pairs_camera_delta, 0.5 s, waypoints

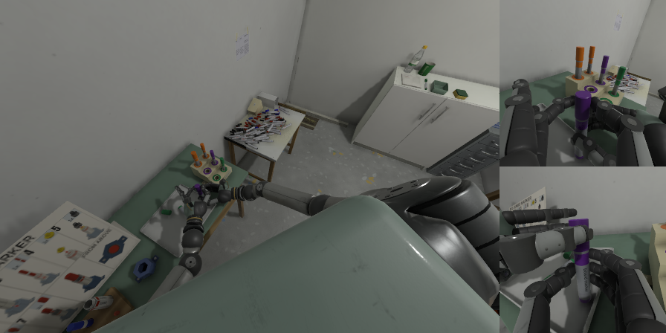R -229 137 807, -100 5 6, 1 -71 70, 15, tips 0 -17 145, 23 15 146, 0 15 146, -23 15 146. L -237 100 763, -14 -71 69, 99 -13 7, 17, tips 0 18 144, 23 -86 142, 0 -16 146, -23 -77 145. Base. Camera 806, 0 -58 -82

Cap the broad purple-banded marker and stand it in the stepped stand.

R: position x=-1 y=+1 z=+0 rotation rx=-0.3 ry=-0.1 rz=-0.1 grip=-15 thumb thumb_x=+0 thumb_y=+25 thumb_z=-12 index index_x=+0 index_y=-17 index_z=-8 middle middle_x=+0 middle_y=-16 middle_z=-6 ring ring_x=+0 ring_y=-15 ring_z=-6 | L: position x=-1 y=+11 z=+9 rotation rx=-1.6 ry=+0.0 rz=+0.1 grip=-15 thumb thumb_x=+0 thumb_y=-26 thumb_z=-13 index index_x=+0 index_y=-3 index_z=-2 middle middle_x=+0 middle_y=+38 middle_z=-24 ring ring_x=+0 ring_y=+0 ring_z=+0 | base forward=+0 left=+0 turn_left=+0.0
